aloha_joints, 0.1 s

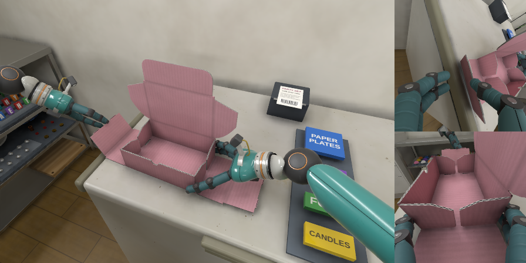R joints 76 66 -51 99 124 -41 30, 551 -59 812, 11 88 -47, 99 -13 0, 126, tips 0 -82 142, 12 72 147, -12 70 148. L joints 80 91 -60 92 -41 46 -106, 593 284 838, 33 -69 -64, -37 -72 58, 33, tips 0 25 145, 12 -25 146, -12 -25 147. Torso joints 347. Base. Camera 193 -158 1269, 70 24 -68, 32 -95 0
[1.405, 1.584, -1.052, 1.601, -0.709, 0.799, -1.854, 0.26, 0.000, 0.025, 0.145, 0.012, -0.025, 0.146, -0.012, -0.025, 0.147, 1.327, 1.144, -0.896, 1.723, 2.169, -0.715, 0.523, 1.00, 0.000, -0.082, 0.142, 0.012, 0.072, 0.147, -0.012, 0.070, 0.148, 0.347, 0.000, 0.000, 0.000]

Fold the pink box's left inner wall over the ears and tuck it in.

[1.393, 1.560, -1.057, 1.607, -0.720, 0.787, -1.862, 0.27, 0.000, 0.026, 0.146, 0.012, -0.025, 0.146, -0.012, -0.025, 0.147, 1.328, 1.141, -0.897, 1.718, 2.169, -0.717, 0.522, 0.96, 0.000, -0.076, 0.145, 0.012, 0.068, 0.149, -0.012, 0.065, 0.149, 0.347, 0.000, 0.000, 0.000]
